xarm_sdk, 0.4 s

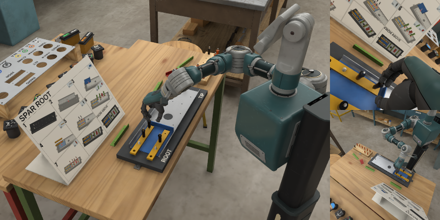R 442 208 99, -1 0 -100, 86 51 -1, 25, tips 15 27 125, 24 67 125, 6 67 125, -10 41 61, -22 40 57. Base. Camera -437 768 1013, 63 -44 -64, -58 -82 0
arm.set_servo_cartesian([441.8, 207.9, 99.5, -179.6, -0.3, 120.8])
arm.set_gripper_position(217)
arm.move_thumb(15.0, 27.1, 124.6)
arm.move_index(23.7, 66.7, 125.3)
arm.move_middle(6.5, 66.6, 125.4)
arm.move_ring(-9.9, 40.7, 61.4)
arm.move_little(-21.6, 39.5, 57.5)
base.move(0.0, 0.0, 0.0)

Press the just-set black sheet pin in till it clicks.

arm.set_servo_cartesian([441.1, 207.3, 83.8, -179.5, -0.4, 120.8])
arm.set_gripper_position(218)
arm.move_thumb(15.1, 26.9, 124.2)
arm.move_index(23.8, 67.3, 124.9)
arm.move_middle(6.5, 67.3, 125.1)
arm.move_ring(-9.9, 40.6, 64.1)
arm.move_little(-21.7, 39.7, 59.1)
